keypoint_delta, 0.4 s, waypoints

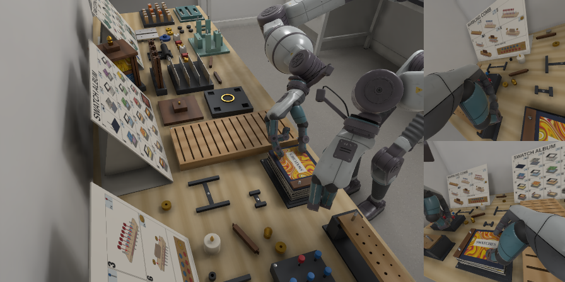R 216 577 600, 20 71 -68, -96 0 -28, 27, tips 23 25 153, 22 91 155, 9 54 93. L 236 544 402, 0 100 -1, 53 1 85, 9, tips 24 -36 133, 26 -77 136, 9 -55 81. Base. Camera 650, 0 67 74, 100 1 0

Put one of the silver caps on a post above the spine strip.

R500504500504501503496502500t497499500i500499500m500500500 L495502515500499490501500513t500498499i500504499m500500501 B500500500
